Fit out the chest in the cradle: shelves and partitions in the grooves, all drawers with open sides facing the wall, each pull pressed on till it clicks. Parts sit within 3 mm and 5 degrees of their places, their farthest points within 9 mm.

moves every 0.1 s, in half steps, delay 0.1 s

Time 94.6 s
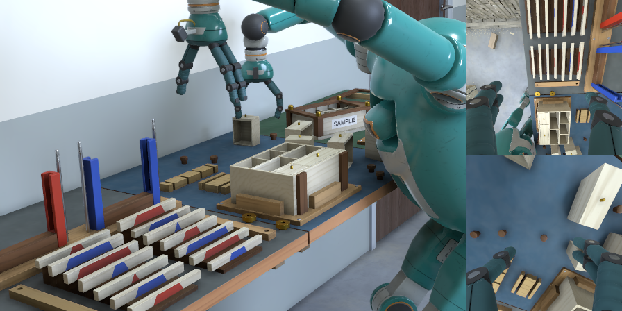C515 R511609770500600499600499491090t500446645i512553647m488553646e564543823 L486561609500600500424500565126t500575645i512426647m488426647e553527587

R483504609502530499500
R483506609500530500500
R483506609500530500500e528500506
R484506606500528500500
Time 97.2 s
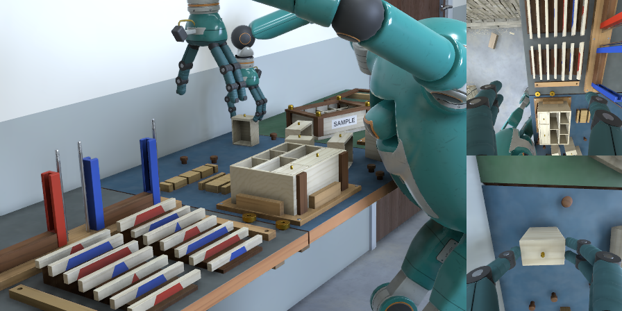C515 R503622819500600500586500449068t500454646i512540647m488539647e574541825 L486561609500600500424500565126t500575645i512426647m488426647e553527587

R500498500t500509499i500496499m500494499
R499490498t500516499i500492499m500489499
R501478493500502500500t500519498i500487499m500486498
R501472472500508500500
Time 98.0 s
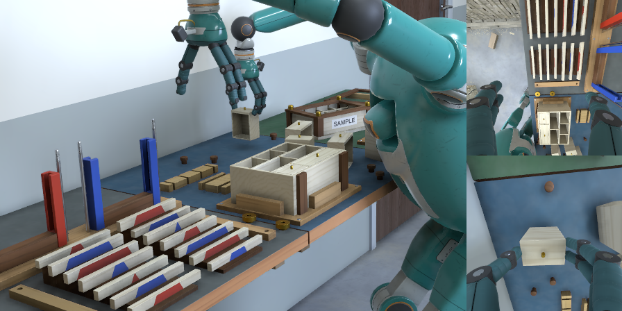C515 R503614806500600500578500437064t500458645i512539647m488538647e575540825 L486561609500600500424500565126t500575645i512426647m488426647e553527587

R503472394499536498500
R502474393497536499500
R500474394497536499500
R500476394499536498500
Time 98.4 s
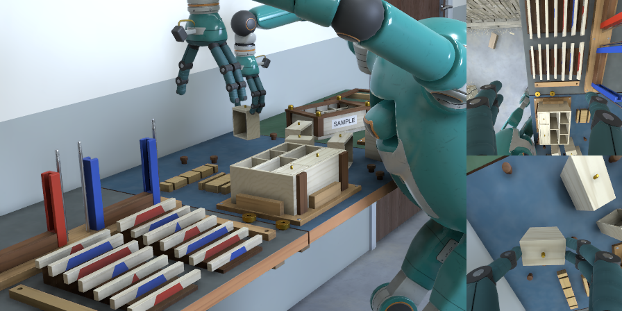C515 R504608783500600500559500419064t500458645i512539647m488538647e568542824 L486561609500600500424500565126t500575645i512426647m488426647e553527588

R502478393500536500500
R502478393500536500500
R503478394499538498500e424506463
R502478393499538498500e421500454
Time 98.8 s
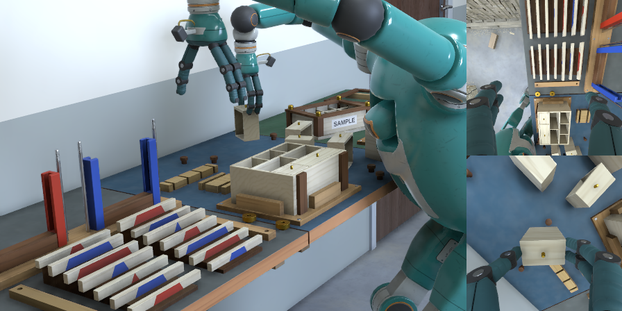C515 R504603760500600500536500407064t500458645i512539647m488538647e553545819 L486561609500600500424500565126t500575645i512426647m488426647e553527588

R502478393500536500500
R502482393500536500500
R500480394498536501500
R500482394498538501500
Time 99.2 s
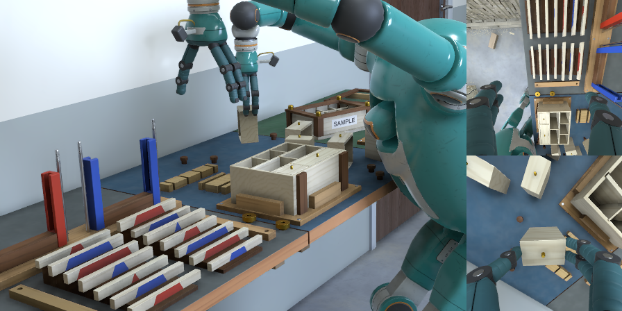C515 R505599737500600500510500400064t500458645i512539647m488538647e536545807 L486561609500600500424500565126t500575645i512426647m488426647e553527588

R502484393497538499500
R501484391499536498500e441486409
R502484393500536500500e449480405
R504484392498536501500
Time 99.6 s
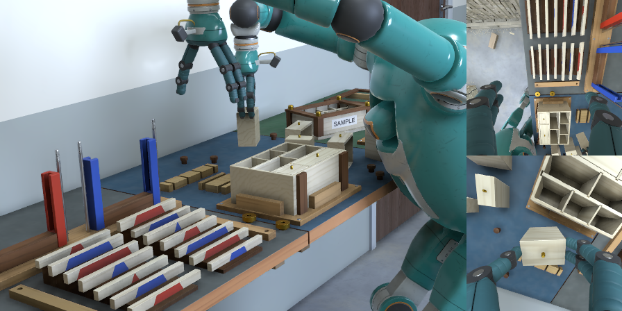C515 R505595714500600500483500401064t500458645i512539647m488538647e522544789 L486561609500600500424500565126t500575645i512426647m488426647e553527588

R504488392498536501500
R501488391500536500500
R501492395500536500500
R501498409498532501500
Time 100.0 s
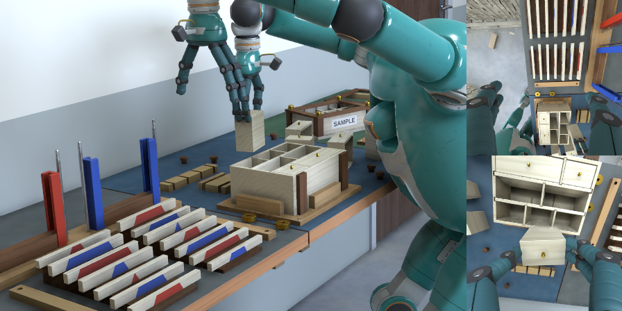C515 R505592690500600500457500410064t500458645i512539647m488538647e513541767 L486561609500600500424500565126t500575645i512426647m488426647e553527588

R501502425498526501500e496488432
R501506450498516501500e498494454
R501508472498508501500e499500476
R499510489499504498500
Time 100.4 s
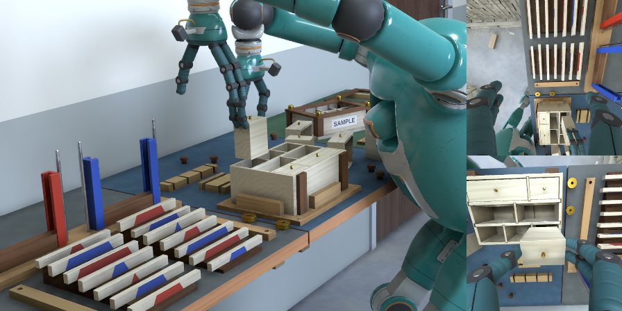C515 R506593676500600500443500418064t500458645i512539647m488538647e512539751 L486561609500600500424500565126t500575645i512426647m488426647e553527588

hold
hold
hold
hold
R500502500499498503500
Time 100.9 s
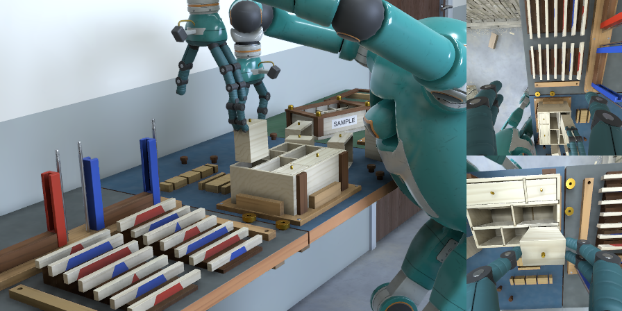C515 R505594675501600500442500418064t500458645i512539647m488538647e511540750 L486561609500600500424500565126t500575645i512426647m488426647e553527587

R500506500500498504500
R500510500502496504500
R500510500
R500508500
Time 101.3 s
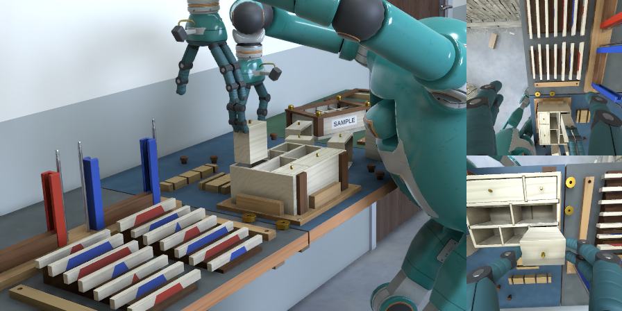C515 R505595675498600500444499417064t500458645i512539647m488538647e511540750 L486561609500600500424500565126t500575645i512426647m488426647e553527587

R500508500
R500510500
R500512500
R500512500
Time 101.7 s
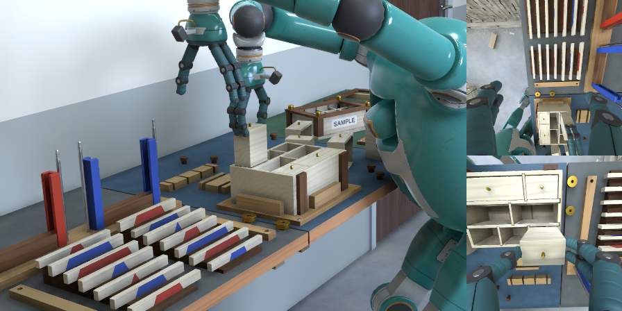C515 R505597675498600500444499417064t500458645i512539647m488538647e511541750 L486561609500600500424500565126t500575645i512426647m488426647e553527587

R500508500
hold
hold
R500516500
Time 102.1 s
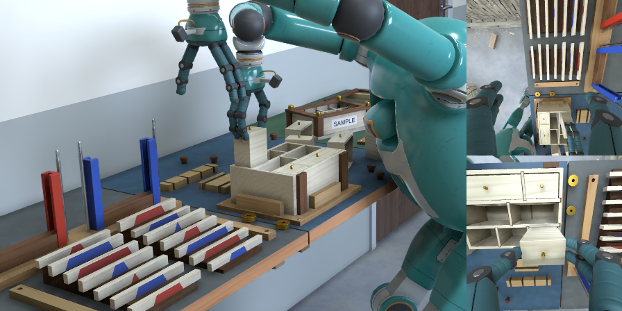C515 R505599675498600500444499417064t500458645i512539647m488538647e511542750 L486561609500600500424500565126t500575645i512426647m488426647e553527587

R500534500
R500550500
R500554500
R500550500
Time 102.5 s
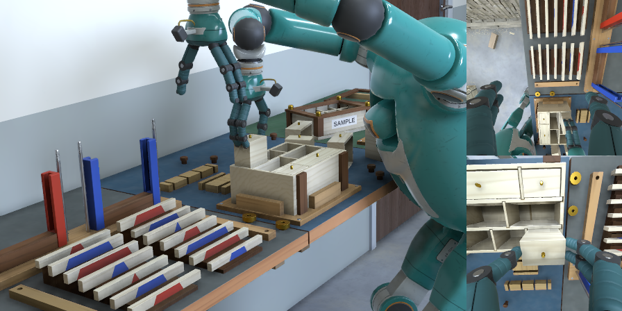C515 R505605675498600500444499417064t500458645i512539647m488538647e510546750 L486561609500600500424500565126t500575645i512426647m488426647e553527587

R500540500
R500526500
R500514500
R500506500
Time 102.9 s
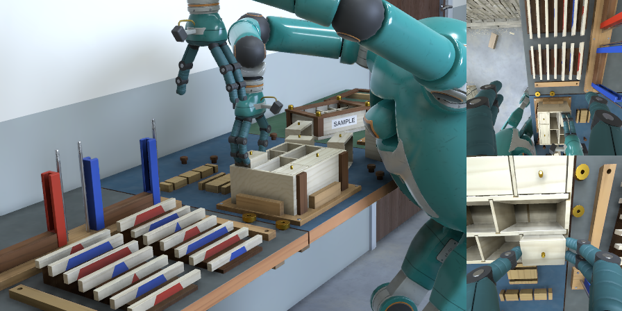C515 R506614676498600500444499417064t500458645i512539647m488538647e509551750 L486561609500600500424500565126t500575645i512426647m488426647e553527587

hold
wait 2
Rt500509499i500493499m500492499
R500502500t500499500i500499500m500499500
Rt500499500i500501500m500502500
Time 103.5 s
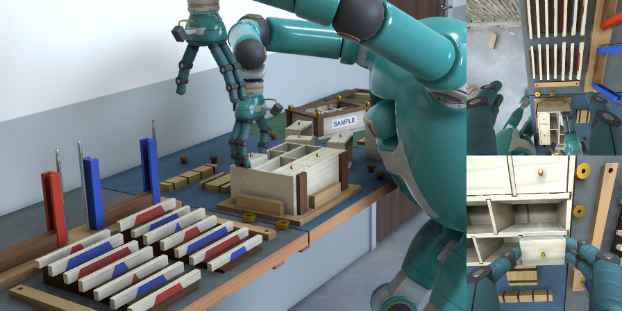C515 R506615676498600500444499417065t500457645i512539647m488539647e509551750 L486561609500600500424500565126t500575645i512426647m488426647e553527587

R500498500t500498500i500503500m500503500
R500488500t500497500i500504500m500504500e502488499
R496476502500502500500t500493500i500509500m500509500e504478503
R484472517500510500500t500491500i500512500m500512500e504482520
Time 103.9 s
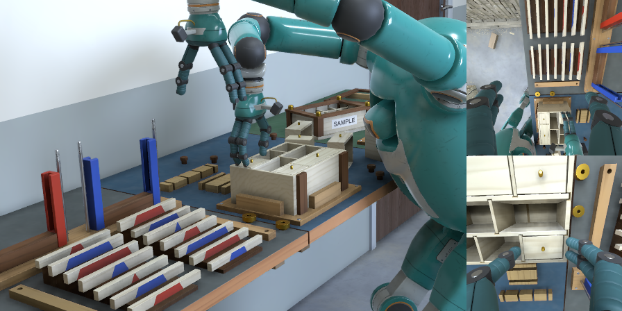C515 R505613675498600500444499417072t500453645i512543647m488542647e509550750 L486561609500600500424500565126t500575645i512426647m488426647e553527587

R470470537499518498500
R450472558499526498500
R435474573501534497500
R427474580499538498500
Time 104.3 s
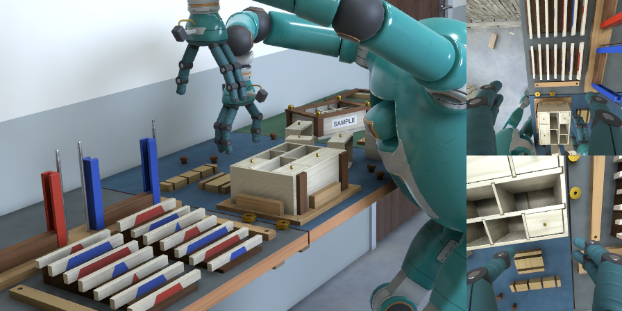C515 R497607685499600500432499427090t500446645i512553647m488553647e510547757 L486561609500600500424500565126t500575645i512426647m488426647e553527587

R426476582499538498500
R427480584500538500500e514492552
R426484582500540500500e514490543
R426486582500540500500e513494536
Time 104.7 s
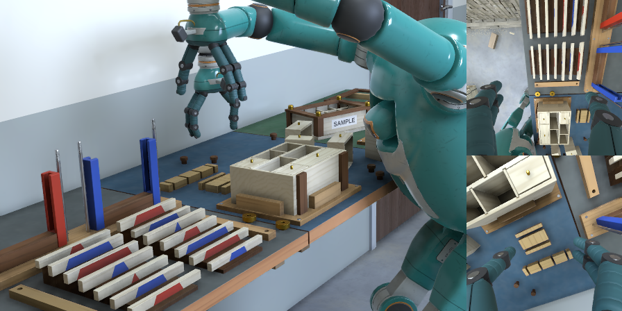C515 R481602702500600499414500449091t500446645i512553647m488553647e513546769 L486561609500600500424500565126t500575645i512426647m488426647e553527587

R429488580500538500500e511496528
R436494572501534502500
R447498558501528502500
R464506539500518500500
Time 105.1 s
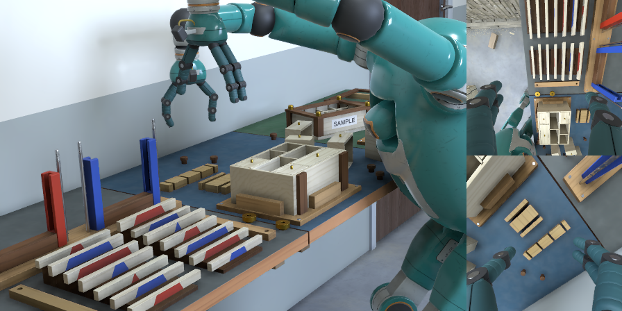C515 R467600719500600499403500474091t500446645i512553647m488553647e515545776 L486561609500600500424500565126t500575645i512426647m488426647e553527587

R478508523500510500500
R490506510501506502500
hold
hold
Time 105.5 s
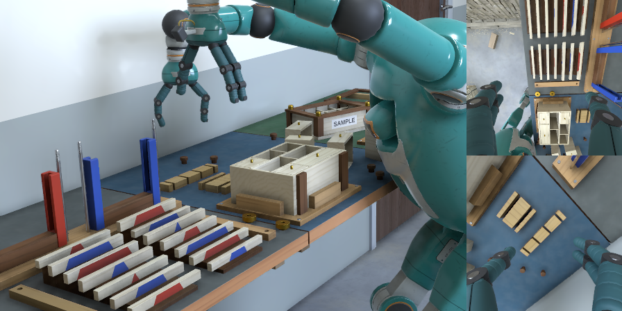C515 R462602723500600500402500481091t500446645i512553647m488553647e515547777 L486561609500600500424500565126t500575645i512426647m488426647e553527587

hold
hold
B499501498
B495505492
B490511483
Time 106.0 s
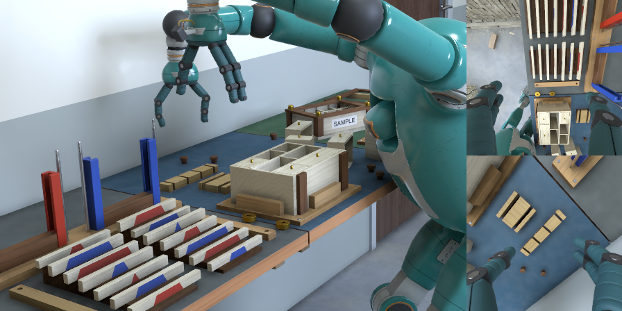C515 R463602724499600500402499482091t500446645i512553647m488553647e515547777 L486561609500600500425500566126t500575645i512426647m488426647e553527588

B485517473
B480523465
B476528458
B473532452
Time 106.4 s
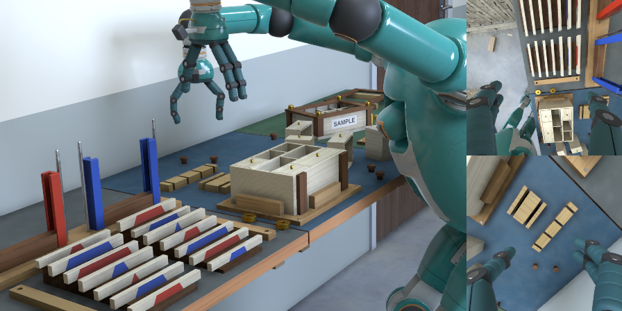C515 R474602730499600500400499490091t500446645i512553647m488553647e528547779 L487561614500600500431500572126t500575645i512426647m488426647e552527587

B471535447
B470537444
B469538442
B469538442
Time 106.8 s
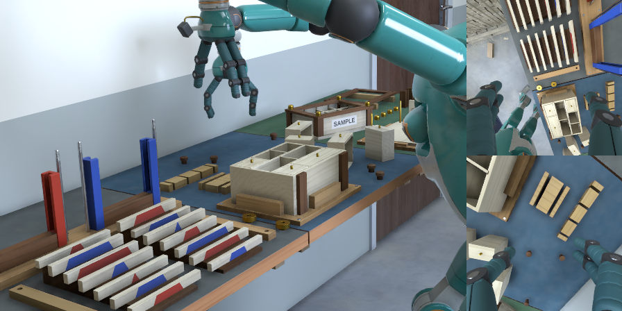C515 R496602739499600500400499506091t500446645i512553647m488553647e556547779 L491561623500600500443500582126t500575645i512426647m488426647e551527586

B469537444
B471534447
B473531451
B476528457
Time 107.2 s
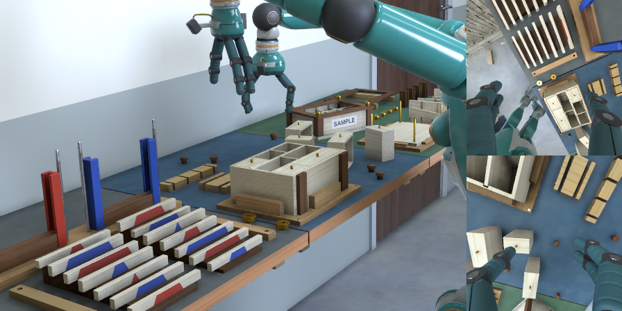C515 R520601745499600500403499522091t500446645i512553647m488553647e587547774 L496561631500600500457500590126t500575645i512426647m488426647e549527585

B480524464
B484519471
B489513480
B494506489
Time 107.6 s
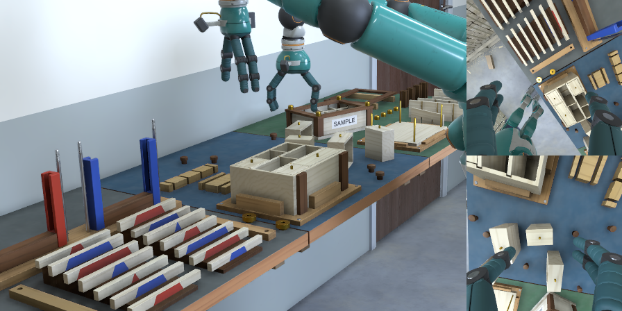C515 R536601747499600500405499532091t500446645i512553647m488553647e606547769 L499561636500600500467500594126t500575645i512426647m488426647e547527585

hold
R499502503
hold
hold
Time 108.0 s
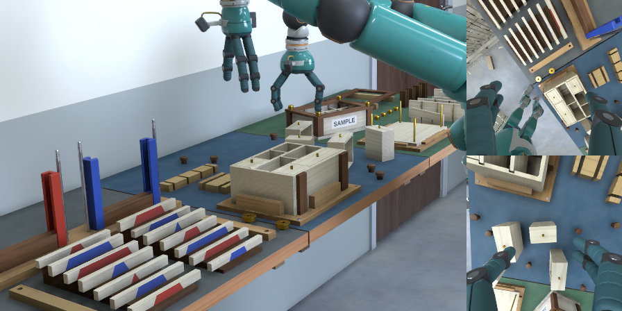C515 R537602748499600500406499533091t500446645i512553647m488553647e610547768 L500561637500600500468500595126t500575645i512426647m488426647e547527585

hold
hold
hold
R500508500 L492500489500494500500
R499516498 L480500475500486500500
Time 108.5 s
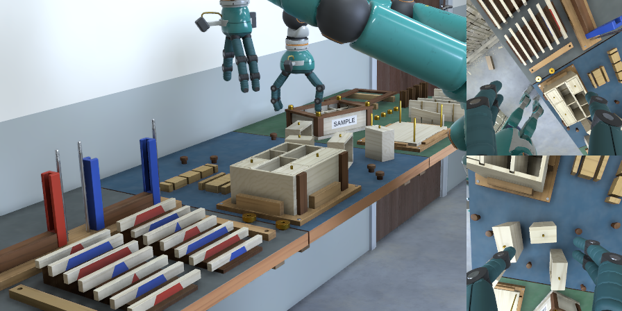C515 R537602747499600500406499533091t500446645i512553647m488553647e610547768 L500561637500600500468500595126t500575645i512426647m488426647e547527585

R501522497500498500500 L466500457500476500500
R501526497 L454500443500468500500
R502530499 L449500434500464500500
R499532498 L449502434498464501500
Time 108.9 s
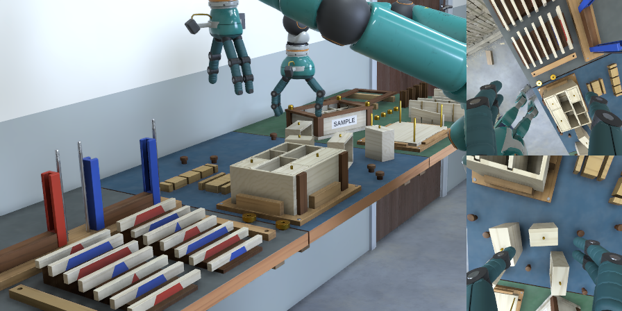C515 R537606747499600500405499532091t500446645i512553647m488553647e610549768 L493561629500600500453500588126t500575645i512426647m488426647e547528583

R499530498 L453502441498468501500
R501524497499500498500 L459500452498472501500
R502518499 L471498466498480501500
R500512500 L483500477500488500500
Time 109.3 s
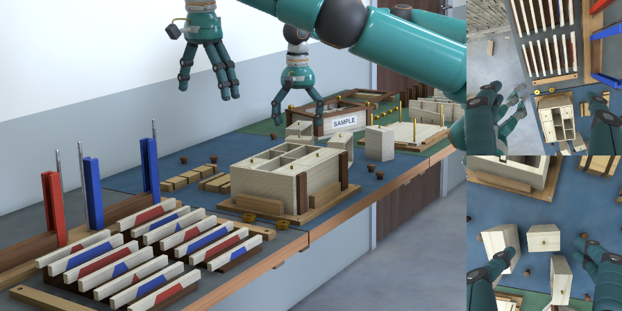C515 R537612746500600500405500532091t500446645i512553647m488553647e609551768 L483561616500600500433500574126t500575645i512426647m488426647e546529585

R500506500 L493500490501494502500
hold
hold
R500500500
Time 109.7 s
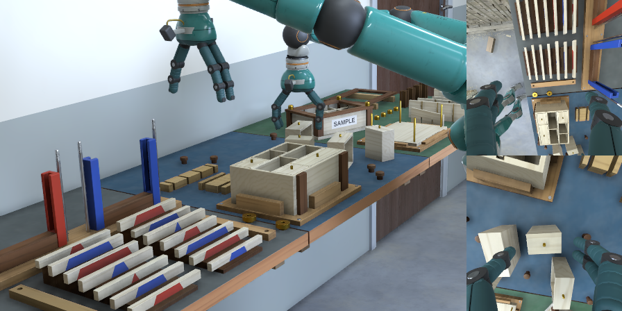C515 R537614746500600500405500532091t500446645i512553647m488553647e609552768 L481561613500600500429500570126t500575645i512426647m488426647e545530586

L500500500
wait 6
R500510500t500509500i500495500m500495500
R500522500
R500534500t500506500i500495500m500495500
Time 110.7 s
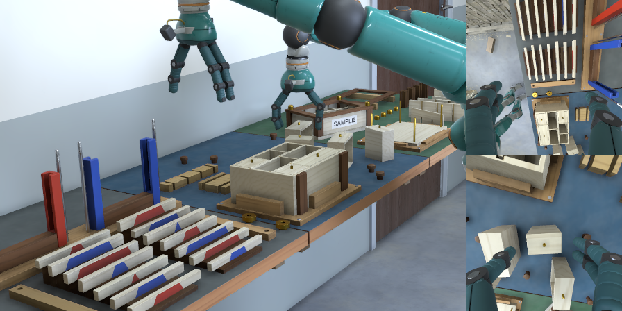C515 R537614746500600500405500532088t500447645i512553647m488552647e609553769 L481561613500600500429499570126t500575645i512426647m488426647e545530586

R498538501t500501500i500495500m500495500
R500534500t500499500i500495500m500495500
R500520500t500501500i500495500m500495500
R500510500t500502500i500495500m500495500
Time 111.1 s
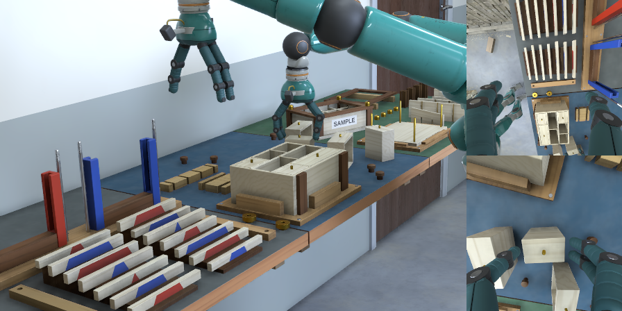C515 R537621746500600500405500532076t500453645i512546647m488546647e609556769 L481561613500600500429500570126t500575645i512426647m488426647e545530586

Rt500503500i500495500m500495500
Rt500503500i500495500m500495500
Rt500505500i500495500m500495500
Rt500500501i500495500m500495500
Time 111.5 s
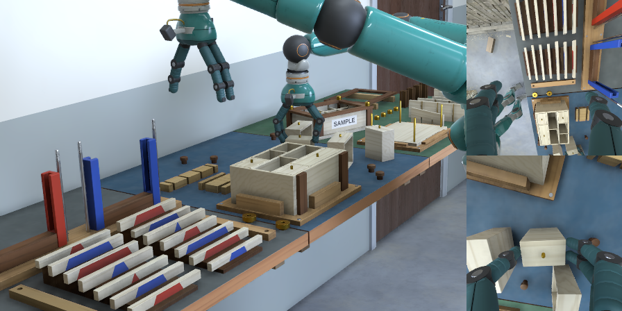C515 R537623746500600500405500532068t500455645i512540647m488540647e608557769 L481561613500600500429500570126t500575645i512426647m488426647e545530586

Rt500503500i500498500m500498500
Rt500511499i500494499m500494499
R500498500t500518498i500490499m500490499
R500486500t500518497i500488498m500488498e502486499
R499468498500498500500t500519497i500486498m500486498
R498440492500494500500m500485498
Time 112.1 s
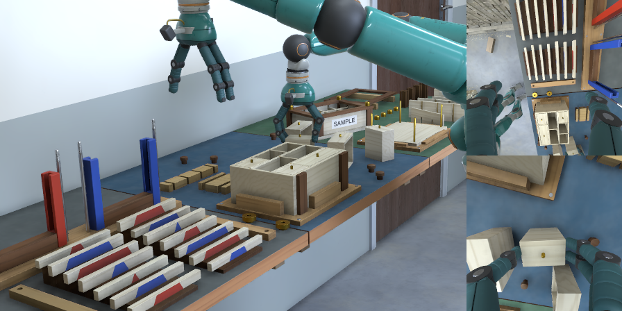C515 R537622746500600500405500532064t500457645i512539647m488539647e609556769 L481561613500600500429500570126t500575645i512426647m488426647e545530586

R495420482500488500500i500485498
R487412464502476499500
R481418447502464499500
R475430432500454500500e463466456
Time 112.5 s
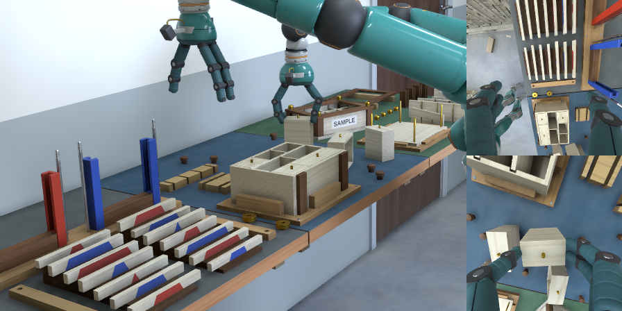C515 R536606743500600500403500523064t500458645i512539647m488539647e607549766 L481561613500600500429500570126t500575645i512426647m488426647e545530586

R470444423500448500500
R467458413500442500500
R466470410500440500500
R464478406500438500500
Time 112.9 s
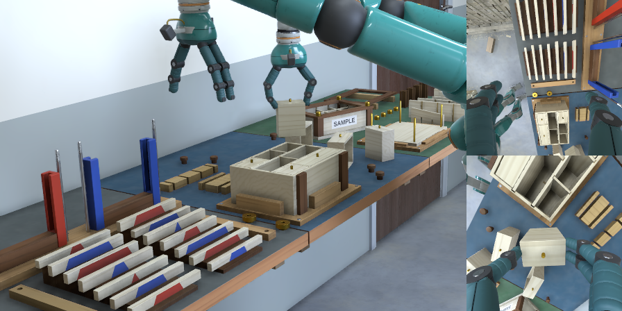C515 R530594726500600500401500486064t500458645i512539647m488539647e598544755 L481561613500600500429500570126t500575645i512426647m488426647e545530586

R463488404500436500500
R465496403500436500500e457498419
R466502410500440500500e463500418
R470510423500448500500e470504426
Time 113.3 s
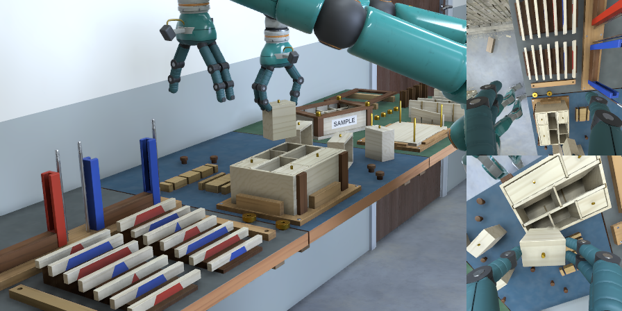C515 R522591706501600500418501442064t500458645i512539647m488539647e588543739 L481561613500600500429500570126t500575645i512426647m488426647e545530586

R476514438498458501500
R484516461498472501500
R491514480500484500500
R496508493501494502500
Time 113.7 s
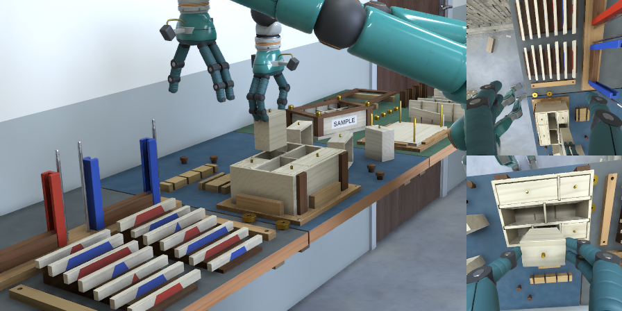C515 R517593692501600500440501420064t500458645i512539647m488539647e583545726 L481561613500600500429500570126t500575645i512426647m488426647e545530586

hold
R500500500
hold
hold
R500502500
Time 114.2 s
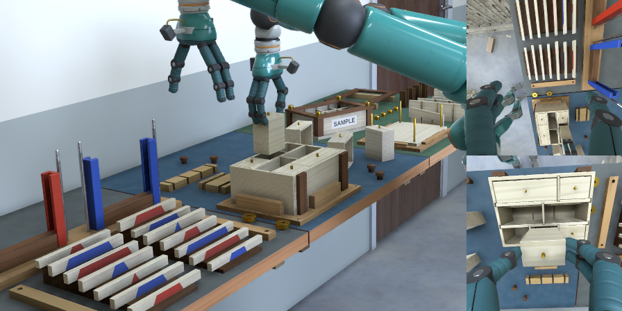C515 R517594691500600501442501418064t500458645i512539647m488539647e582546725 L481561613500600500429500570126t500575645i512426647m488426647e545530586

R499506498
R499510498499500498500
R499510498
R500508500
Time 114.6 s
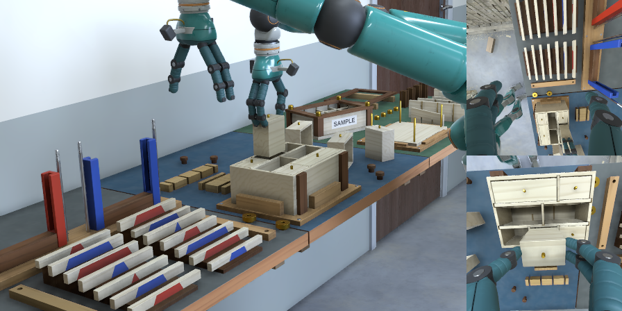C515 R516596691501600500442501418064t500458645i512539647m488539647e582546724 L481561613500600500429500570126t500575645i512426647m488426647e545530586

R500508500
R501510502
R501512502
R498510501
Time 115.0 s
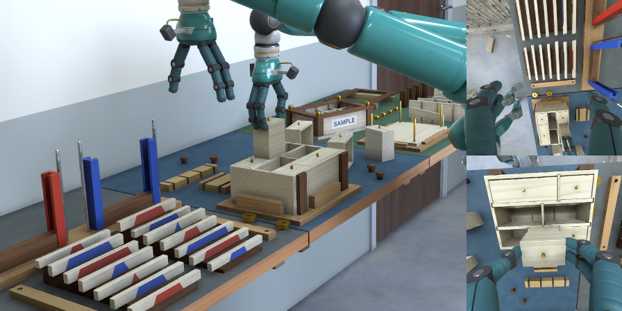C515 R517598691501600500442501418064t500458645i512539647m488539647e582547725 L481561613500600500429500570126t500575645i512426647m488426647e545530586

R500506500
R500502500
hold
hold
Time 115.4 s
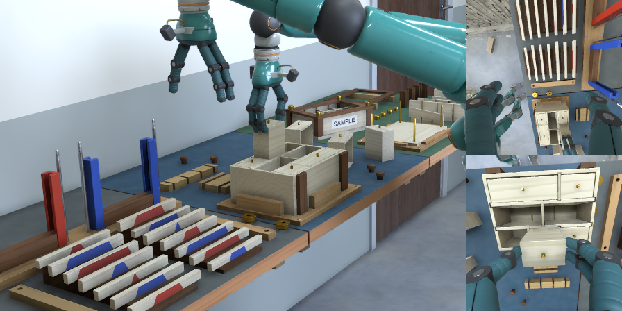C515 R516599691501600500442501418064t500458645i512539647m488539647e582548725 L481561613500600500429500570126t500575645i512426647m488426647e545530586

R500516500
R500534500
R498550501
R498554501
